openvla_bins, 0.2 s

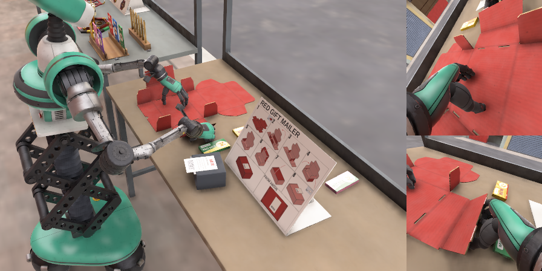R -12 8 1809, -20 47 86, 86 -34 38, 26, tips 16 18 106, 16 76 108, 6 44 74, -10 41 66, -21 39 60. L -139 -149 1991, 1 79 61, -95 -18 24, 81, tips 15 0 124, 21 -96 125, 4 -96 124, -12 -96 122, -28 -97 106. Base. Camera 1111, 0 -79 -61

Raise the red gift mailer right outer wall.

121 122 139 128 128 128 71 128 128 128 128 128 128 128 128 128 128 128 128 128 128 128 128 128 128 128 128 128 231 128 129 128 128 128 128 128 128 128 128 128 128 128 128 128 128 128 128
